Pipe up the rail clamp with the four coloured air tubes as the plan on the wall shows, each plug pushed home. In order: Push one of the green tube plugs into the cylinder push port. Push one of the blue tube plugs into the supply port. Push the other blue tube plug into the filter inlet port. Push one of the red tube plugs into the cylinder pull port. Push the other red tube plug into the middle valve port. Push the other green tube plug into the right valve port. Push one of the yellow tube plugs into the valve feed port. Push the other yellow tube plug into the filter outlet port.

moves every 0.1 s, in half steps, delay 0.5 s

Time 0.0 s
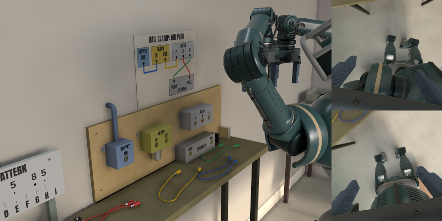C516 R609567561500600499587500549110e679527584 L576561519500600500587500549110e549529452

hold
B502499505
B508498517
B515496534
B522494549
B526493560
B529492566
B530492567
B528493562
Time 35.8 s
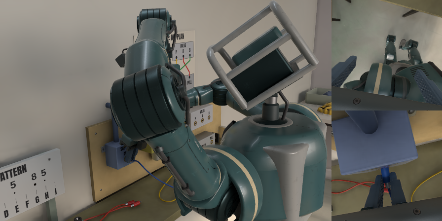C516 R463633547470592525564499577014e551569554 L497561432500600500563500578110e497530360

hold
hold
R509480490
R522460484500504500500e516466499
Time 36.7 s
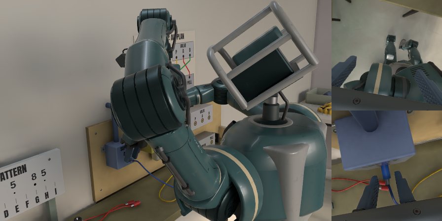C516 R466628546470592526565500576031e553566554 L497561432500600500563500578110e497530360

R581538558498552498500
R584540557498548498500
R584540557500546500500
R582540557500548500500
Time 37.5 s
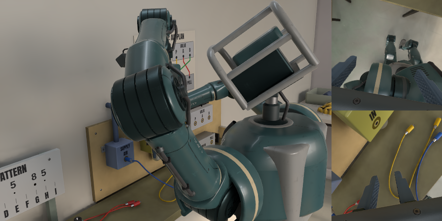C516 R496637563496593537599500510031e569566562 L497561432500600500563500578110e497530360

R570546543498558500500
R557540537498552500500
R545534529498542500500
R532522521498530500500
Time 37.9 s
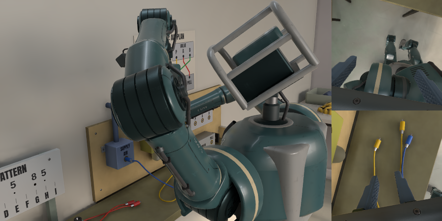C516 R514646576510593534595501470031e579570566 L497561432500600500563500578110e497530360

R522514513500520500500
R511508506500510500500
hold
R498500500500500500500
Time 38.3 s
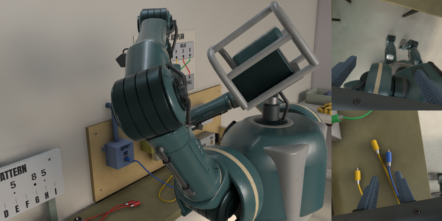C516 R527655584522594526577500436031e585575568 L497561432500600500563500578110e497530360

hold
hold
hold
R507510507500500500494
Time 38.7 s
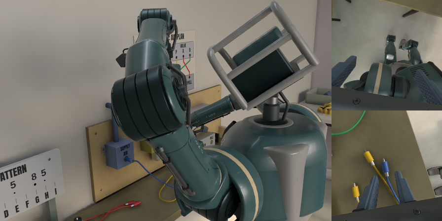C516 R530657586525594524570500429031e586577568 L497561432500600500563500578110e497530360

R516520513502500500500
R524532520502502500500
R526540524502502498500e511528504
R519544519e511534504
R510540511e500522502
R503526504e496512501
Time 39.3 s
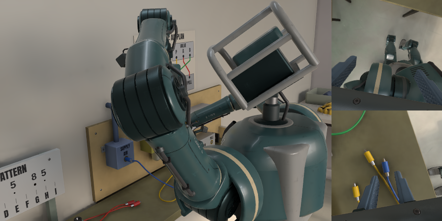C516 R531659587525594524570500429025e587578569 L497561432500600500563500578110e497530360

R500516498
R497506496
R495502495
R491500493
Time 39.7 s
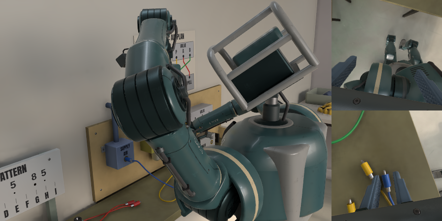C516 R535667591526593525569500428025e588583569 L497560432500600500563500578110e497529360

R490500491
R495502495
R497506496
hold
